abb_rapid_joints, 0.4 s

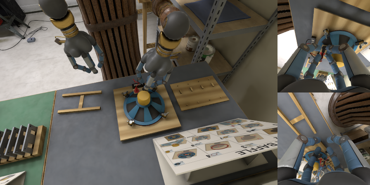R joints -16 -32 11 134 13 -95 -85, 329 -214 147, 11 13 -99, -7 99 13, 36, tips 0 -28 179, 28 0 179, 0 28 179, -27 0 179. L joints -11 2 -9 100 18 -100 -106, 502 1 113, -8 -29 -95, 62 73 -27, 32, tips 0 25 179, 25 0 179, 0 -26 180, -26 0 179. Torso joints 623. Base. Camera 860 -173 621, -53 18 -83, 39 92 -4
T_ROB_R: MoveAbsJ [-15.5,-32.0,10.6,133.8,12.5,-94.8,-85.1], vmax, fine, tool0;
T_ROB_R: g_MoveTo 35.8;
T_ROB_R: Set_thumb [0.0,-27.5,178.9];
T_ROB_R: Set_index [27.6,-0.1,179.1];
T_ROB_R: Set_middle [0.0,27.8,179.0];
T_ROB_R: Set_ring [-27.4,0.1,179.0];
T_ROB_L: MoveAbsJ [-10.7,2.0,-9.1,100.4,18.0,-100.1,-106.0], vmax, fine, tool0;
T_ROB_L: g_MoveTo 31.8;
T_ROB_L: Set_thumb [0.0,25.0,179.3];
T_ROB_L: Set_index [25.0,-0.5,179.3];
T_ROB_L: Set_middle [-0.3,-26.4,179.5];
T_ROB_L: Set_ring [-26.4,-0.1,179.4];
Set_torso [622.6];
Set_base [0.0,0.0,0.0];

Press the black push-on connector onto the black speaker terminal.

T_ROB_R: Set_thumb [0.0,-27.6,178.9];
T_ROB_R: Set_index [27.7,-0.1,179.0];
T_ROB_R: Set_middle [0.0,28.0,179.0];
T_ROB_R: Set_ring [-27.5,0.1,178.9];
T_ROB_L: MoveAbsJ [-14.1,4.3,-14.0,101.9,6.9,-104.7,-122.4], vmax, fine, tool0;
T_ROB_L: g_MoveTo 28.7;
T_ROB_L: Set_thumb [0.0,22.9,179.3];
T_ROB_L: Set_index [23.1,-0.4,179.3];
T_ROB_L: Set_middle [-0.3,-23.8,178.8];
T_ROB_L: Set_ring [-24.2,-0.2,178.9];
